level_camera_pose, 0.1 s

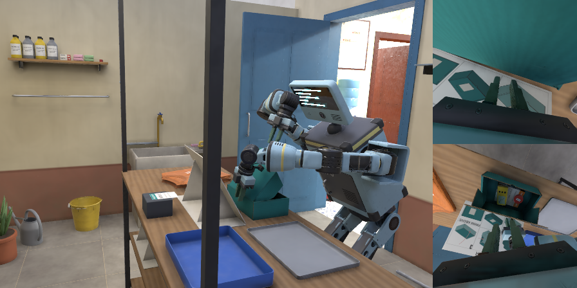R 269 254 1493, -34 93 -14, 76 19 -62, 22. L 111 478 1367, -17 96 22, 36 27 -89, 22. Base. Camera 560, 0 18 98, 100 -3 0
R567564623466593486576519438022 L528620592483596522536527411022 B500500500

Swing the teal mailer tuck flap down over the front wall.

R567566623 L528620593486597520536524410062
